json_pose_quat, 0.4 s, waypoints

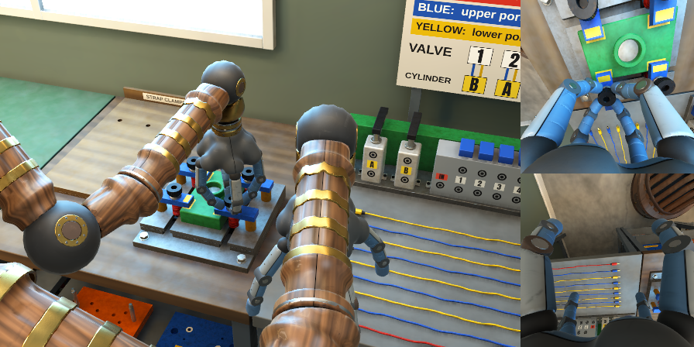R 621 -163 223, 0 0 -100, 0 100 0, 195, tips 0 -110 179, 109 0 179, 0 109 179, -109 0 179. L 595 222 108, 0 0 -100, 11 99 0, 29, tips 0 23 179, 25 0 179, 0 -25 179, -24 -1 178. Base. Camera 328 -757 952, 25 75 -61, 94 -34 -3
{"right": {"position": [0.621, -0.163, 0.223], "rotation": [0.001, 0.000, -1.000, 0.000], "gripper": 0.195, "thumb": [0.000, -0.110, 0.179], "index": [0.109, 0.000, 0.179], "middle": [0.000, 0.109, 0.179], "ring": [-0.109, 0.000, 0.179]}, "left": {"position": [0.595, 0.222, 0.108], "rotation": [0.000, 0.053, 0.999, 0.000], "gripper": 0.029, "thumb": [0.000, 0.023, 0.179], "index": [0.025, 0.000, 0.179], "middle": [0.000, -0.025, 0.179], "ring": [-0.024, -0.001, 0.178]}, "base": [0.000, 0.000, 0.000]}

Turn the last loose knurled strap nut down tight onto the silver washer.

{"right": {"position": [0.620, -0.163, 0.223]}, "left": {"position": [0.594, 0.221, 0.109], "rotation": [0.003, -0.052, 0.999, 0.000], "gripper": 0.037, "thumb": [0.000, 0.029, 0.179], "index": [0.030, 0.000, 0.179], "middle": [0.000, -0.030, 0.178], "ring": [-0.028, -0.001, 0.178]}}
